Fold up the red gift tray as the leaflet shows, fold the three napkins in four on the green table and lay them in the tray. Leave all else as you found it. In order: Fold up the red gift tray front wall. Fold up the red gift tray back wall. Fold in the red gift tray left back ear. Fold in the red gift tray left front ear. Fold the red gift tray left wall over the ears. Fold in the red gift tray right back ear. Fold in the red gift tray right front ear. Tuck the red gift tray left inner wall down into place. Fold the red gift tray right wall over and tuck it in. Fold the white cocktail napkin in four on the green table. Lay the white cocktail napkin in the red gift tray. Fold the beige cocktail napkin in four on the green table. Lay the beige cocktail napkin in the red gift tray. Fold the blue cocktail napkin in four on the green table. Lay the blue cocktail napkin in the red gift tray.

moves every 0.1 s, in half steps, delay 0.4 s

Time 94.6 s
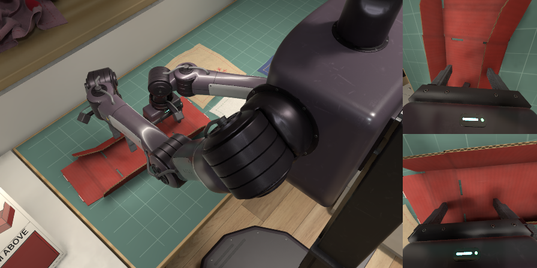C552 R474746442499600501425500433110e561679422 L447737422518596479436528572082e489671363

L492490514500500500500
L484492521506500504500
L477498523510500509500
L472504521512500510500
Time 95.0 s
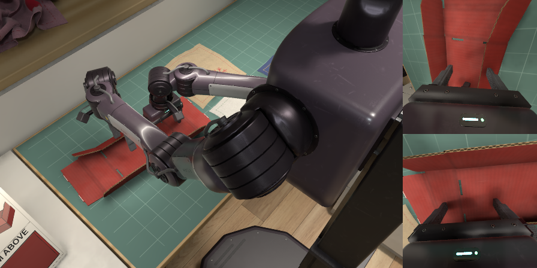C552 R474746442499600501425500433110e561679422 L447736422519596479436529571081e489671364

L468510518512500510500
L466514512512500510500
L468514505512500509500
L468512495509500507500
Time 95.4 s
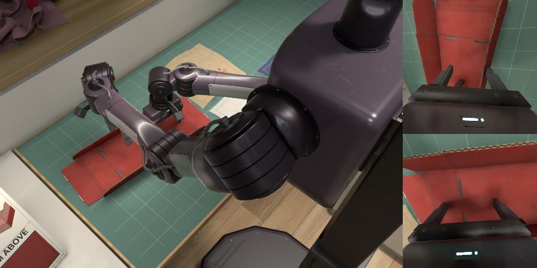C552 R474746442499600501425500433110e561679422 L442735427513598485435519573080e486669364

L465510485507500506500
L461510476507500506500
L460510466506500504500
L461508463503500503500
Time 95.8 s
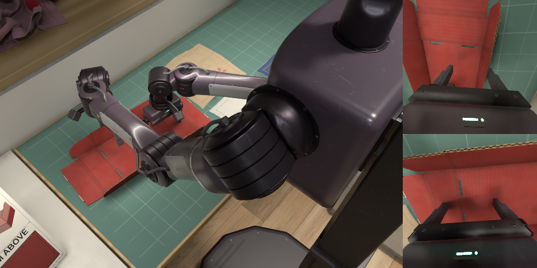C552 R474746442499600501425500433110e561679422 L435738428506600494434509574080e483669361

L462506465
L462506465
L464504466
L471502472
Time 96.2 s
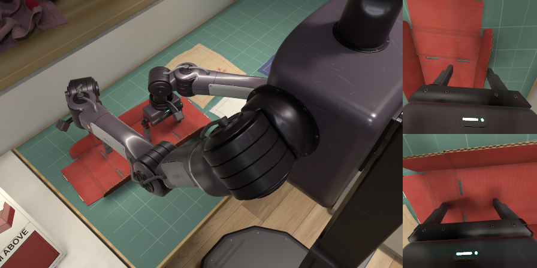C552 R474746442499600501425500433110e561679422 L426739421503600498434503575080e481671356

L477502479
L487502488
L494500496
hold
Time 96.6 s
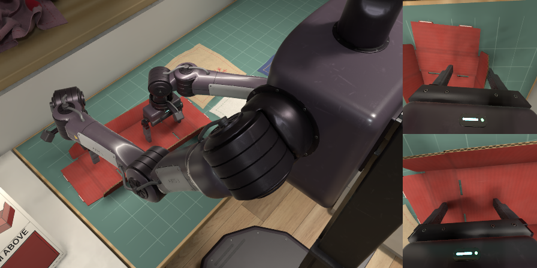C552 R474746442499600501425500433110e561679422 L418740414503600498434503575080e478670354

hold
hold
R512538491
R512532491
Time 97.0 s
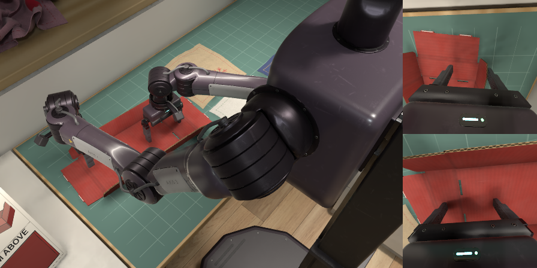C552 R474746442499600501425500433110e561679422 L416740412502600498434503575080e477670353

R512530491
R512526491 L502500499
hold
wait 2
L501496497503500503500
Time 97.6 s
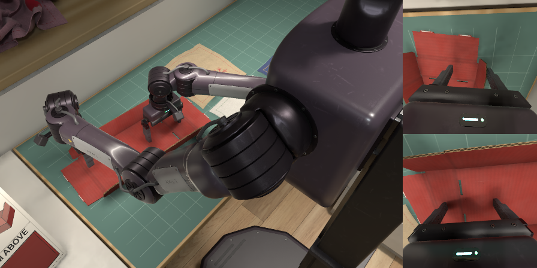C552 R474746442499600501425500433110e561680421 L416741412503600497434504575080e477670353

L502492493506500504500
L511494483503500503500
L520496480
L527500480
